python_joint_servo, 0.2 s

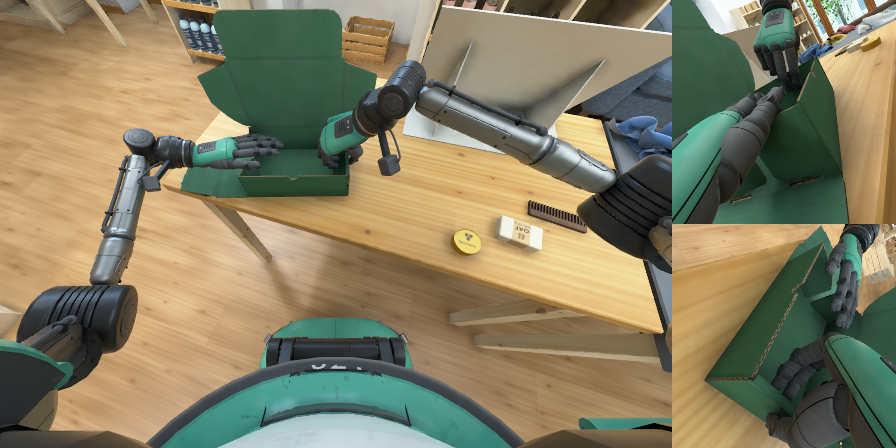R joints 75 36 -71 102 68 -62 -33, 531 -17 57, 31 -13 -94, 4 99 -12, 19, tips 14 29 124, 23 63 125, 6 62 124, -10 43 57, -22 41 52. L joints 33 27 -2 74 96 -88 -76, 526 199 8, -1 -56 -83, -25 81 -54, 29, tips 56 -104 74, 27 -143 97, 4 -153 102, -18 -144 98, -40 -122 86. Torso joints 159. Base. Head 0 50. Camera 169 -2 458, 45 0 -89, 0 -100 0
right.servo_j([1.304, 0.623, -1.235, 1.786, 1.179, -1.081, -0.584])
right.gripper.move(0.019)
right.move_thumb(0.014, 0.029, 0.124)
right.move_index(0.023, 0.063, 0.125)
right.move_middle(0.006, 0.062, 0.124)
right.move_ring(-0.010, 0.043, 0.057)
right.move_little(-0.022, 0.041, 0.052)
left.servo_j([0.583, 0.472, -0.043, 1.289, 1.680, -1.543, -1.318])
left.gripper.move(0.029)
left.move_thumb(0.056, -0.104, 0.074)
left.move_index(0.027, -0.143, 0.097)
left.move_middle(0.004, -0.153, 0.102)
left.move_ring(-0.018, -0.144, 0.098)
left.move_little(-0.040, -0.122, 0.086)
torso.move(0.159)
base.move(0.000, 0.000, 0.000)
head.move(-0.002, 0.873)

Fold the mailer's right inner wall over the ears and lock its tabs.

right.servo_j([1.306, 0.610, -1.236, 1.766, 1.187, -1.080, -0.595])
right.gripper.move(0.008)
right.move_thumb(0.014, 0.031, 0.123)
right.move_index(0.023, 0.065, 0.125)
right.move_middle(0.006, 0.065, 0.125)
right.move_ring(-0.010, 0.042, 0.058)
right.move_little(-0.021, 0.041, 0.052)
left.servo_j([0.602, 0.461, -0.066, 1.225, 1.664, -1.551, -1.314])
left.gripper.move(0.031)
left.move_thumb(0.057, -0.102, 0.076)
left.move_index(0.027, -0.144, 0.097)
left.move_little(-0.043, -0.117, 0.092)
torso.move(0.158)
head.move(0.001, 0.873)
